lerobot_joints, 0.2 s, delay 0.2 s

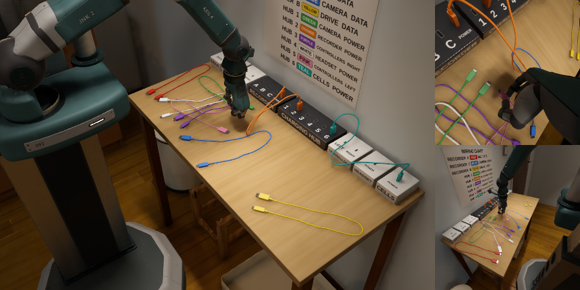R joints -87 60 87 38 83, 55 536 52, -60 -9 -79, 79 1 -61, 2, tips 17 34 106, 18 58 108, 6 45 63. Torso joints 699. Base. Camera 960 -44 897, -63 37 -68, 54 84 -5
{"j1.pos": -86.8, "j2.pos": 59.7, "j3.pos": 86.7, "j4.pos": 37.6, "j5.pos": 83.0, "grip.pos": 2, "thumb_x.pos": 17.4, "thumb_y.pos": 34.5, "thumb_z.pos": 106.1, "index_x.pos": 18.2, "index_y.pos": 58.3, "index_z.pos": 107.9, "middle_x.pos": 6.5, "middle_y.pos": 45.0, "middle_z.pos": 62.6, "t1.pos": 698.6, "forward.pos": 0.0, "left.pos": 0.0, "turn_left.pos": 0.0}

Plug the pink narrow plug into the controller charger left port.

{"j1.pos": -85.7, "j2.pos": 58.1, "j3.pos": 89.9, "j4.pos": 28.3, "j5.pos": 65.6, "grip.pos": 0, "thumb_x.pos": 18.0, "thumb_y.pos": 42.5, "thumb_z.pos": 102.0, "index_x.pos": 19.6, "index_y.pos": 50.4, "index_z.pos": 103.5, "middle_x.pos": 6.5, "middle_y.pos": 44.3, "middle_z.pos": 63.1, "t1.pos": 698.6, "forward.pos": 0.0, "left.pos": 0.0, "turn_left.pos": 0.0}
